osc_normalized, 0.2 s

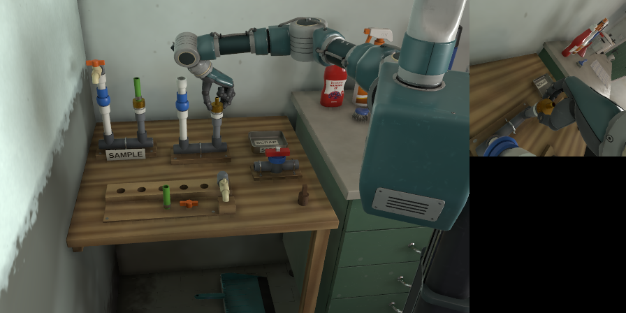R 555 -423 185, 0 0 -100, -62 -78 0, 28, tips 17 24 124, 24 66 125, 6 67 125, -10 43 56, -22 41 51. Base. Camera 131 734 793, 25 -80 -54, -95 -32 3

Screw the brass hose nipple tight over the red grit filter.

[-0.002, -0.004, 0.011, -0.002, 0.002, -0.145, 0.71, 0.001, -0.101, 0.031, 0.006, 0.029, 0.008, 0.003, 0.040, 0.014, 0.000, 0.000, 0.000, 0.000, 0.000, 0.000, 0.000, 0.000, 0.000]
